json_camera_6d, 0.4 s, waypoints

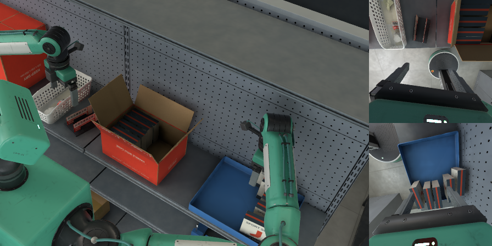R 235 154 1237, -9 70 71, 53 -57 63, 85. L -407 -101 1331, -9 70 71, 72 54 -44, 110. Base. Camera 1182, 9 -70 -71
{"right": {"position": [0.235, 0.154, 1.237], "rotation": [-0.840, -0.437, 0.320, 0.534, -0.569, 0.625], "gripper": 0.085}, "left": {"position": [-0.407, -0.101, 1.331], "rotation": [0.688, -0.475, 0.549, 0.721, 0.537, -0.438], "gripper": 0.110}, "base": [0.000, 0.000, 0.000]}

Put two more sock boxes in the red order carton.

{"right": {"position": [0.328, 0.237, 1.231], "rotation": [-0.845, -0.431, 0.317, 0.528, -0.577, 0.623], "gripper": 0.085}, "left": {"position": [-0.406, -0.101, 1.331], "rotation": [0.688, -0.474, 0.549, 0.721, 0.537, -0.438], "gripper": 0.110}, "base": [0.000, 0.000, 0.000]}
